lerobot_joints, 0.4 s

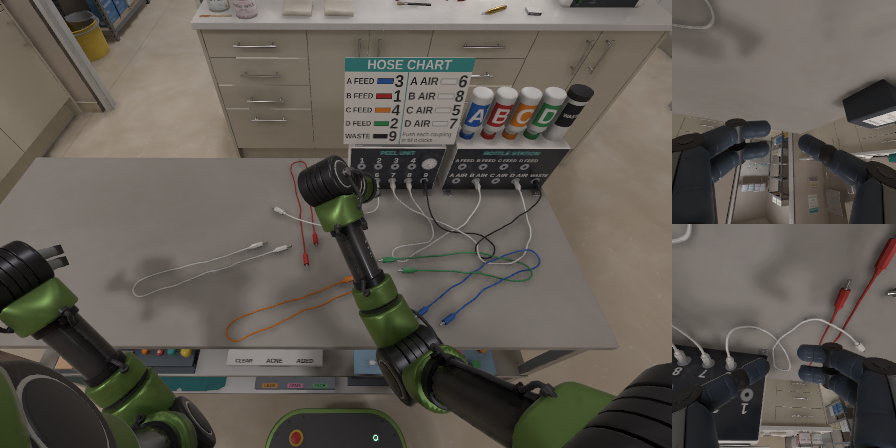R joints -30 22 105 -49 -106 -91, 600 -27 952, 41 10 -91, -29 96 -3, 27, tips 0 -23 130, 12 21 131, -12 21 130. L joints 45 3 135 -26 -84 -106, 411 583 1010, 61 32 -72, -41 91 6, 27, tips 0 23 130, 12 -21 131, -12 -21 131. Torso joints 570. Base. Head 0 54. Camera 106 3 1566, 58 0 -81, 0 -100 0
{"right_j1.pos": -30.3, "right_j2.pos": 21.7, "right_j3.pos": 105.3, "right_j4.pos": -48.5, "right_j5.pos": -106.1, "right_j6.pos": -91.2, "right_grip.pos": 21, "right_thumb_x.pos": 0.0, "right_thumb_y.pos": -22.6, "right_thumb_z.pos": 129.8, "right_index_x.pos": 11.5, "right_index_y.pos": 21.1, "right_index_z.pos": 130.7, "right_middle_x.pos": -11.5, "right_middle_y.pos": 21.0, "right_middle_z.pos": 130.4, "left_j1.pos": 45.3, "left_j2.pos": 2.9, "left_j3.pos": 135.1, "left_j4.pos": -26.3, "left_j5.pos": -83.6, "left_j6.pos": -105.9, "left_grip.pos": 21, "left_thumb_x.pos": 0.0, "left_thumb_y.pos": 22.6, "left_thumb_z.pos": 129.5, "left_index_x.pos": 11.5, "left_index_y.pos": -21.2, "left_index_z.pos": 130.7, "left_middle_x.pos": -11.5, "left_middle_y.pos": -21.2, "left_middle_z.pos": 130.7, "t1.pos": 569.9, "forward.pos": 0.0, "left.pos": 0.0, "turn_left.pos": 0.0, "pan.pos": -0.1, "tilt.pos": 54.5}

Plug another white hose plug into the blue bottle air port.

{"right_j1.pos": -32.0, "right_j2.pos": 26.6, "right_j3.pos": 98.0, "right_j4.pos": -44.3, "right_j5.pos": -103.0, "right_j6.pos": -96.9, "right_grip.pos": 21, "right_thumb_x.pos": 0.0, "right_thumb_y.pos": -22.5, "right_thumb_z.pos": 129.8, "right_index_x.pos": 11.5, "right_index_y.pos": 21.9, "right_index_z.pos": 131.1, "right_middle_x.pos": -11.5, "right_middle_y.pos": 21.8, "right_middle_z.pos": 130.8, "left_j1.pos": 45.3, "left_j2.pos": 2.9, "left_j3.pos": 135.0, "left_j4.pos": -26.3, "left_j5.pos": -83.6, "left_j6.pos": -105.9, "left_grip.pos": 21, "left_thumb_x.pos": 0.0, "left_thumb_y.pos": 23.1, "left_thumb_z.pos": 129.4, "left_index_x.pos": 11.5, "left_index_y.pos": -21.0, "left_index_z.pos": 130.6, "left_middle_x.pos": -11.5, "left_middle_y.pos": -21.4, "left_middle_z.pos": 130.8, "t1.pos": 570.0, "forward.pos": 0.0, "left.pos": 0.0, "turn_left.pos": 0.0, "pan.pos": 0.1, "tilt.pos": 54.5}
